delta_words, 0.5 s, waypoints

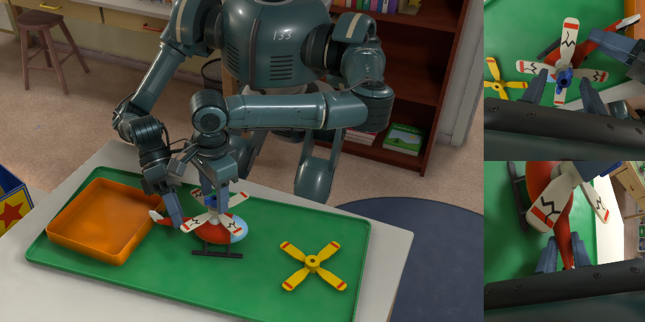R -152 788 761, 35 64 -68, -6 -71 -70, 23. L -74 712 751, -1 100 1, -55 -1 84, 52. Base. Camera 848, -2 64 77, 100 3 0

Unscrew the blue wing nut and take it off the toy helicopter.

R near 1 tipright 1 close 5 L left 1 near 1 cw 64 B500500500
